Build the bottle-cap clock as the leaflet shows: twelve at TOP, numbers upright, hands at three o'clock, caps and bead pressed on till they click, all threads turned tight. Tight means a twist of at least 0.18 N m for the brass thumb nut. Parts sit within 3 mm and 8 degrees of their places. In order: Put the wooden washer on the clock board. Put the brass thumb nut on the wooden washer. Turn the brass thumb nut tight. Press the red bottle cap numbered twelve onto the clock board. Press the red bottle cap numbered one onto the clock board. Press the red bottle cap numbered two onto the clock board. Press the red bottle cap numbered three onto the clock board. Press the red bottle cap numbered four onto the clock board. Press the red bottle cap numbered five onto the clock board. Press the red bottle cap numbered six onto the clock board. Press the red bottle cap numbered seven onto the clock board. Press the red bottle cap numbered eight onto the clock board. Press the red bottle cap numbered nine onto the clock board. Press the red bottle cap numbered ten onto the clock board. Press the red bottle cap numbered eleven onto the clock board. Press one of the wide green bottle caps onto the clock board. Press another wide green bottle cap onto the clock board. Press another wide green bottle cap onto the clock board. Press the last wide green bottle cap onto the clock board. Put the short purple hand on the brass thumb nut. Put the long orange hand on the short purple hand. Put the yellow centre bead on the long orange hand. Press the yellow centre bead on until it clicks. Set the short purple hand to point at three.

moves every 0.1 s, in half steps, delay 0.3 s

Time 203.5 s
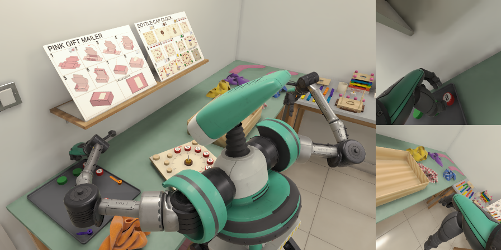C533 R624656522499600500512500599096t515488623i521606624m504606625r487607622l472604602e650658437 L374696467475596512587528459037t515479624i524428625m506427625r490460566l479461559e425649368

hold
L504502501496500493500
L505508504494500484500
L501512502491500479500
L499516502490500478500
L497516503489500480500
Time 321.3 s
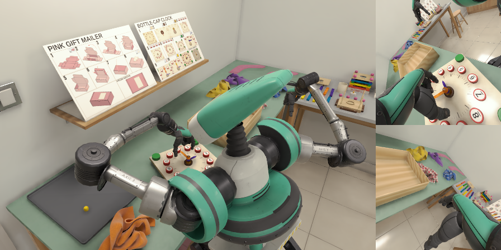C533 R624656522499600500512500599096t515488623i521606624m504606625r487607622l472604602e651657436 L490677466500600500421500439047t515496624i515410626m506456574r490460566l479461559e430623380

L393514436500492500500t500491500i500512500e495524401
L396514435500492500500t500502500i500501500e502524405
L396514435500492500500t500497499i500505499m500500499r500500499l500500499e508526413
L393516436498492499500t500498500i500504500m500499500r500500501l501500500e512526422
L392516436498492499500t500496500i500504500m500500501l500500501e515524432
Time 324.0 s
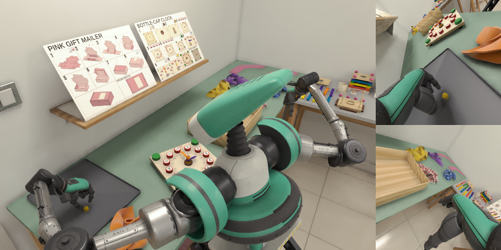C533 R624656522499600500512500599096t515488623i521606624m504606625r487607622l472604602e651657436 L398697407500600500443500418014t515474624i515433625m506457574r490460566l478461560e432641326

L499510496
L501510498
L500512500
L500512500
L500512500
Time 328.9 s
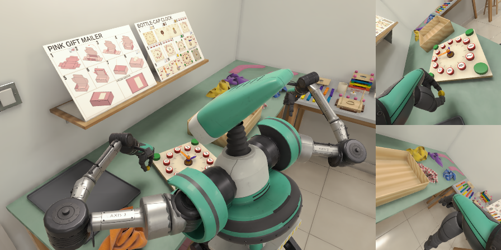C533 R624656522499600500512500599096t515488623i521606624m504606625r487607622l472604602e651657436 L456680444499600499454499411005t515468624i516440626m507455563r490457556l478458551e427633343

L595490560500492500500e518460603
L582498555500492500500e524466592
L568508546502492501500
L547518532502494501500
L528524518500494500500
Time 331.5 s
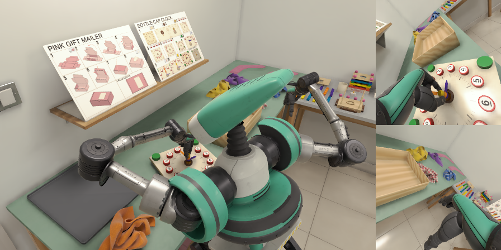C533 R624656522499600500512500599096t515488623i521606624m504606625r487607622l472604602e651657436 L496684470500600500465500406005t516468624i516440626m507455563r490457556l478458551e432622386

hold
Lt501492498i501506498
Lt500497499i500502499
Lt500501500i500499500
Li500499500
Lt500502500i500498500
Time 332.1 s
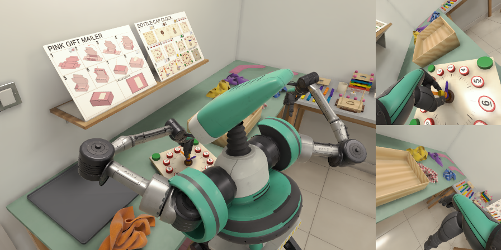C533 R624656522499600500512500599096t515488623i521606624m504606625r487607622l472604602e651657436 L496684470500600500465500406005t516468624i516440626m507455563r490457556l478458551e432622386

Lt500502500i500498500
Lt500505500i499495500m500500501r500500501l500500501
L500500500i500494500m500502504r500500503l501502503
Li500496500m500503505r500501503l501503504
Li500498500m500502505r500502506l500501504
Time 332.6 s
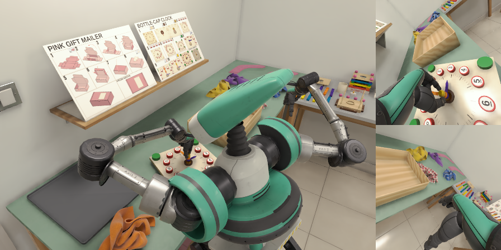C533 R624656522499600500512500599096t515488623i521606624m504606625r487607622l472604602e651657436 L496684470500600500465500406010t516471625i516437626m507455563r490457556l478458551e432622386

L500498500m500499506l500500503
L500490500r500500504l500500503
L500478500498500499500m500499504r500500502
L504476509t499500500r500500502
L509480521l501500501
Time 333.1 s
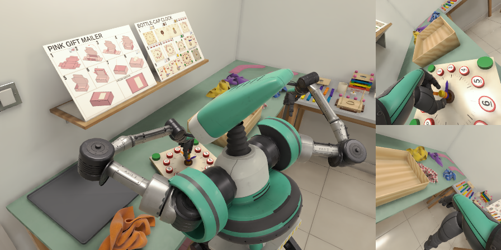C533 R624656522499600500512500599096t515488623i521606624m504606625r487607622l472604602e651657436 L496684471500600500465500406015t516475625i515432626m507457571r490460563l478460557e432622386

L510488524r500500502
L507496519l501500501
L504500509l500501501
L503500503
L501500502
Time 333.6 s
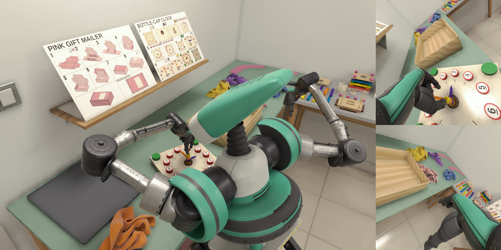C533 R624656522499600500512500599096t515488623i521606624m504606625r487607622l472604602e651657436 L497679475500600499465499406016t515475625i515432626m507457574r490459566l479460559e434620389

hold
hold
hold
hold
L501502498502500501500
L501504498
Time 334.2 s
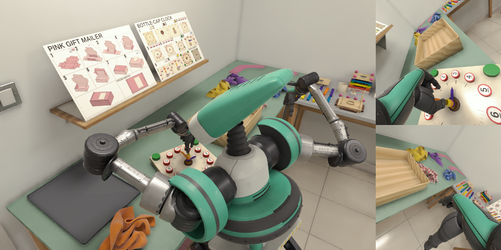C533 R624656522499600500512500599096t515488623i521606624m504606625r487607622l472604602e651657436 L498680476500600499465499406016t515475625i515432626m507457574r490459566l478461560e435620390

L501508498
L501510498
L501512498t500499500
L500518500
L498522499t501499500
L498524499
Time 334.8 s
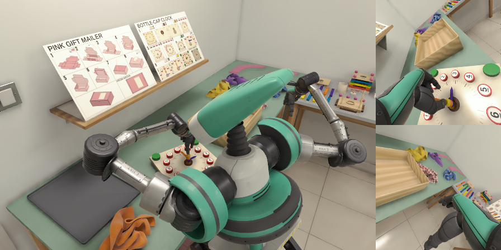C533 R624656522499600500512500599096t515488623i521606624m504606625r487607622l472604602e651657436 L498680475500600500465500406016t515475625i515432626m507457574r490459566l478461560e434621390

L499500502t501498500
L499500502
Lt501499500
hold
hold
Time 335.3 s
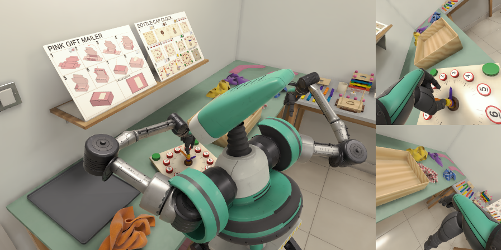C533 R624656522499600500512500599096t515488623i521606624m504606625r487607622l472604602e651657436 L498681475500600499465499406015t515474624i515432626m507457574r490459566l478461560e435621390

hold
L501496498
L501490498500496500500
L502486499502476501500t500501500
L507488498501456502500
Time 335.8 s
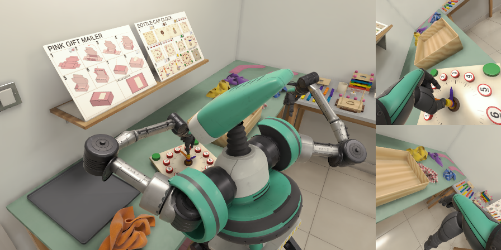C533 R624656522499600500512500599096t515488623i521606624m504606625r487607622l472604602e651657436 L498681475500600500465500406014t515474624i515432626m507457574r490459566l478461560e435621390

L512494495499436502500
L514500496499426502500e541458539
L513506498499426502500e549462547
L511516497501434502500e548474549
L507536496499454502500
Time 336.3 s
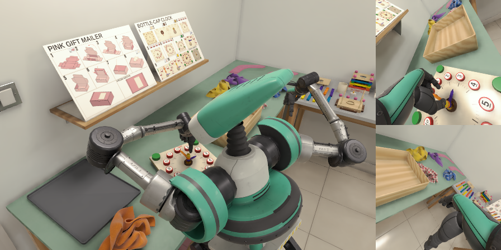C533 R624656522499600500512500599096t515488623i521606624m504606625r487607622l472604602e651657436 L500678475500600500501500400015t515475624i515432626m507457574r490459566l478461560e438616392

L502548499499474502500
L501550498499488502500
L501536498
L501524498
L500514500
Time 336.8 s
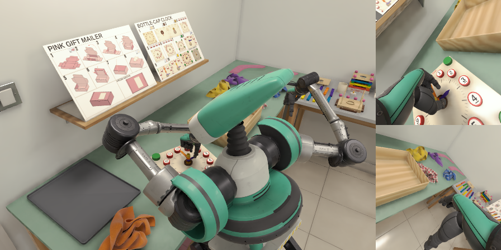C533 R624656522499600500512500599096t515488623i521606624m504606625r487607622l472604602e651657436 L502687474500600500544500410015t515475624i515432626m507457574r490459566l478461560e448613404

L500508500
L500504500
hold
hold
L504500501499500498500t500495500i500506500
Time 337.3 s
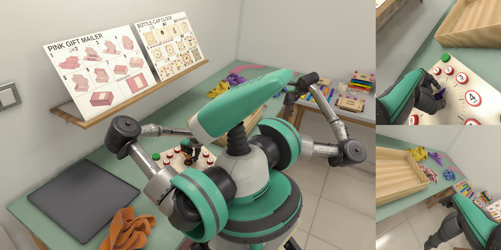C533 R624656522499600500512500599096t515488623i521606624m504606625r487607622l472604602e651657436 L502691474499600500544501410015t515475624i515432626m507457574r490459566l478461560e448615406

L506496502
L509496505i500506500
L509498505t500496500i501506500
Lt500496500i501506500
L502500501t500496500i501506500
Lt500496500i501506500
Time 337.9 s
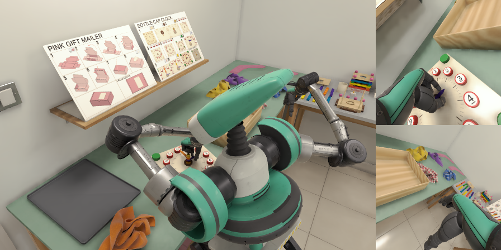C533 R624656522499600500512500599096t515488623i521606624m504606625r487607622l472604602e651657436 L504691475500600500544500410006t515469624i516439626m507457574r490459566l478461560e449615407

Lt500498500i501506499
Lt500496499i500505498r500500499
Lt500494498i500506497m500500497r500500497l501499498
hold
Lt500492498i501507498m500500497r500500497l501500497
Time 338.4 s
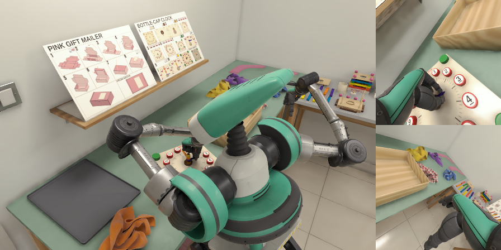C533 R624656522499600500512500599096t515488623i521606624m504606625r487607622l472604602e651657436 L504691475500600500544500410001t515467625i517445626m507457574r490459566l478461560e449615407

Lm500500497r500500497l500500498
hold
Lm500500497r500500497l500499498
hold
hold
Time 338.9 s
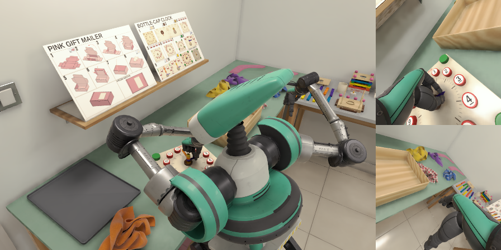C533 R624656522499600500512500599096t515488623i521606624m504606625r487607622l472604602e651657436 L504691475500600500544500410000t515466625i516445626m507456569r490460561l479460556e449615407

L499500502r500499499l500499499
hold
L498500501
hold
hold
hold
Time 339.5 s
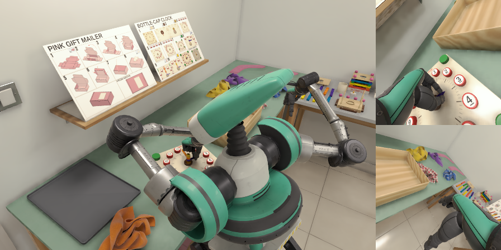C533 R624656522499600500512500599096t515488623i521606624m504606625r487607622l472604602e651657436 L504691476500600500544500410000t515466625i516445626m507456567r490459559l478459554e449615407

Lt500496499i500503499
Lt499500500i500501500
Lt500501500i500499500
Lt500502500i500499500
L500500500t500502500i500498500
Lt500503500i500497500
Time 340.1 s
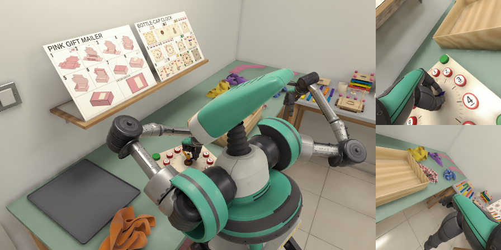C533 R624656522499600500512500599096t515488623i521606624m504606625r487607622l472604602e651657436 L504691476500600500544500410002t515467625i516444626m507456567r490459559l478459554e449615407

Lt500507500i499490500m500500502r500500502l500500502
Lt500508499i499488499r500501505
Lt500505499m500500502l501502503
Lm500500502r500501503l501502503
Lr500500502l501501503
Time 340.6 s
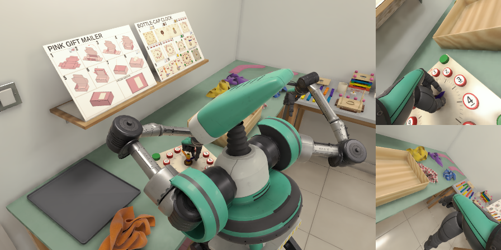C533 R624656522499600500512500599096t515488623i521606624m504606625r487607622l472604602e651657436 L504691476500600500544500410011t515473625i516438626m507456568r490459560l478459555e449615407

Lm499500502r500500502l500500502
L500494500m499500502
L500484500502500501500m500500502l500500501e505484495
L500466500m500500502
L502448501t500499500m500500502
L491432495
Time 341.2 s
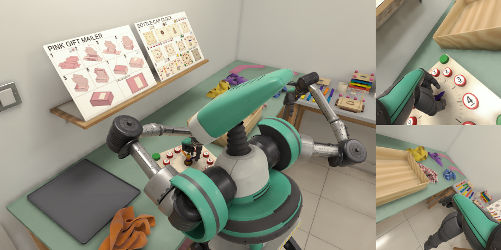C533 R624656522499600500512500599096t515488623i521606624m504606625r487607622l472604602e651657436 L504691476500600500544500410018t515476624i515431625m506457571r490460566l479461559e449615407

L475422485500504500500
L456418471500508500500e466472430
L441418460498510499500
L432422455498512499500
L430432455498512499500
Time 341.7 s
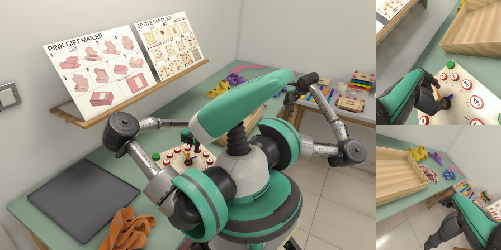C533 R624656522499600500512500599096t515488623i521606624m504606625r487607622l472604602e651657436 L502676474500600501543501410017t515476624i515430625m506457574r490460566l479461560e447609400

L438446462500512500500
L452462470500512500500
L468476480498510499500e486506454
L481486488498506499500
L488492492500504500500
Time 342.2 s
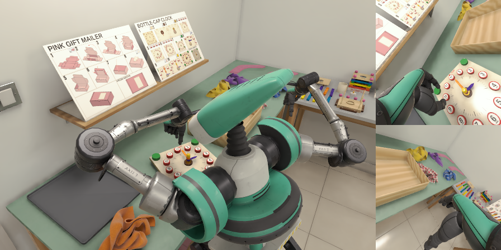C533 R624656522499600500512500599096t515488623i521606624m504606625r487607622l472604602e651657436 L484657463500600501533501406017t515476624i515430625m506457574r490460566l479461560e435608376

hold
L497500497
hold
hold
hold
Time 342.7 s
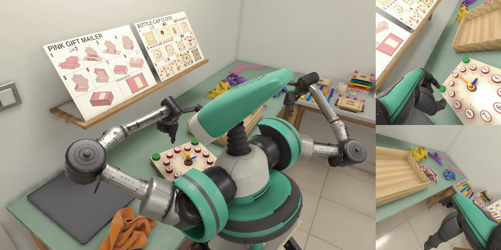C533 R624656522499600500512500599096t515488623i521606624m504606625r487607622l472604602e651657436 L479653459500600501528501404017t515476624i515430625m506457574r490460566l479461560e433610369

L504504509500514500500
L509510519498528499500
L517524528498542499500
L523536538501552498500
L529550546501556498500e491540539
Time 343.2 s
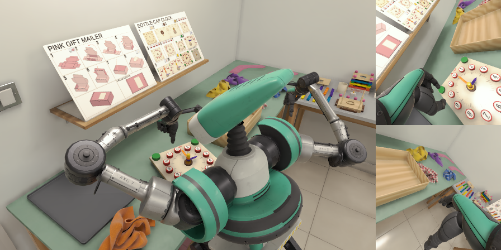C533 R624656522499600500512500599096t515488623i521606624m504606625r487607622l472604602e651657436 L479654460500600500521500402017t515476624i515430625m506457574r490460566l479461560e432610369

L529556550501554498500e498538549
L529562550502550499500e503542555
L528568548502546499500e504546553
L523570542502542499500
L520574533501538498500
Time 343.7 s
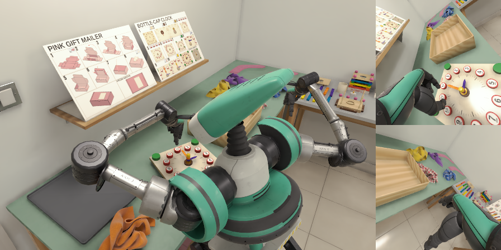C533 R624656522499600500512500599096t515488623i521606624m504606625r487607622l472604602e651657436 L486666472500600499475499403017t515476624i515430625m506457574r490460566l479461560e431619379

L511564520502530499500
L504552507502524499500
L500534500502516499500
L501520498501508498500
L500510500
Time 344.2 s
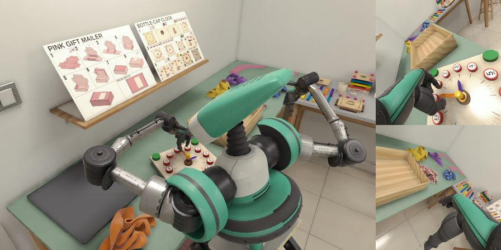C533 R624656522499600500512500599096t515488623i521606624m504606625r487607622l472604602e651657436 L490685480500600500443499418017t515476624i515430625m506457574r490460566l479461560e432632391

L500506500500502500500
hold
hold
hold
hold
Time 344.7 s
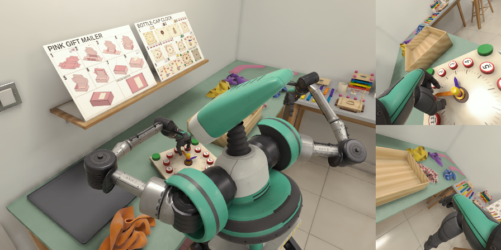C533 R624656522499600500512500599096t515488623i521606624m504606625r487607622l472604602e651657436 L490689480500600500438500422017t515476624i515430625m506457574r490460566l479461560e432637391

L497502497e499492496
L491502493
L490500493
L490502493
L491500493
L495500495
L497500497
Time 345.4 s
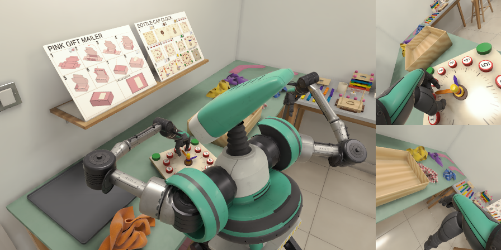C533 R624656522499600500512500599096t515488623i521606624m504606625r487607622l472604602e651657436 L489690479500600500438500421017t515476624i515430625m506457574r490460566l479461560e431636390

hold
L498500499
hold
hold
hold
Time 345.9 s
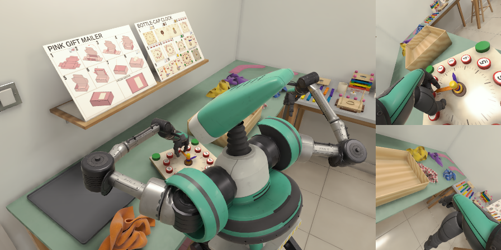C533 R624656522499600500512500599096t515488623i521606624m504606625r487607622l472604602e651657436 L487690478500600500438500421017t515476624i515430625m506457574r490460566l479461560e431636389

L504498501t500507500i500494500
L509496505t500510500i500490500
L510486507
L509478507i500496500
L503474503
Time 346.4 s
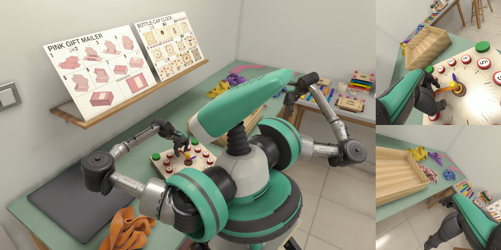C533 R624656522499600500512500599096t515488623i521606624m504606625r487607622l472604602e651657436 L488690479500600500438500421022t515479624i515427625m506457574r490460566l479461560e431636389

L502472501
L499458496500496500500
L496446491500492500500
L492440477500488500500e495464474
L488442461498486501500
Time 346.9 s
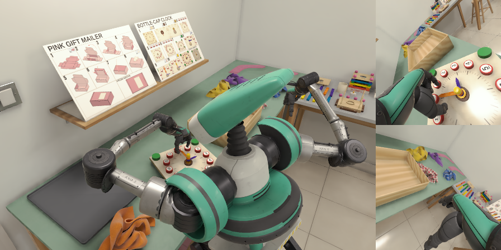C533 R624656522499600500512500599096t515488623i521606624m504606625r487607622l472604602e651657436 L489684480500600500438500421032t515485624i515421625m506457574r490460566l479461560e432634390

L486442454500486500500
L485444452500486500500
L483446451498484499500
L483448451498484501500
L485454456498486501500
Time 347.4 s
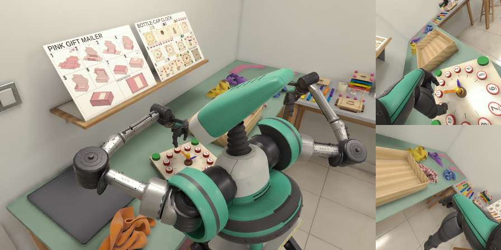C533 R624656522499600500512500599096t515488623i521606624m504606625r487607622l472604602e651656436 L487668471500600501448501415032t515485624i515421625m506457574r490460566l479461560e430627382

L490464464498488499500e499480458
L493476473500490500500
L494486484500492500500
L496492491
L497498495498498499500
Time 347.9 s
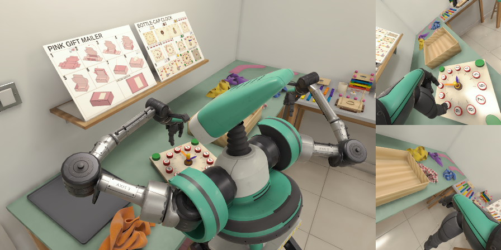C533 R624656522499600500512500599096t515488623i521606624m504606625r487607622l472604602e651657436 L483656460500600500460500408032t515485624i515421625m506457574r490460566l479461560e428621369

hold
hold
hold
hold
hold
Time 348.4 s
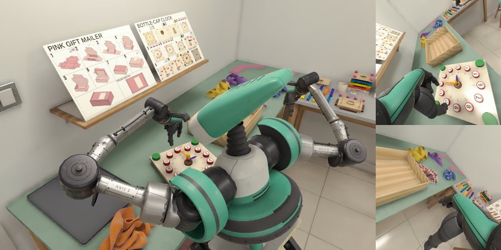C533 R624656522499600500512500599096t515488623i521606624m504606625r487607622l472604602e651657436 L482655458500600500463500407032t515485624i515421625m506457574r490460566l479461560e428620366

hold
hold
hold
hold
hold
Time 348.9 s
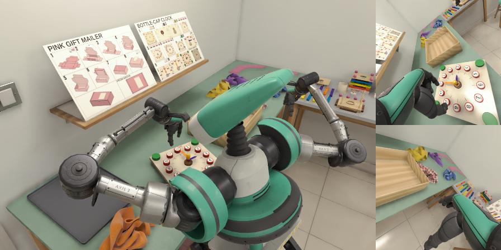C533 R624656522499600500512500599096t515488623i521606624m504606625r487607622l472604602e651657436 L482655458500600500463500407032t515485624i515421625m506457574r490460566l479461560e428620366

done
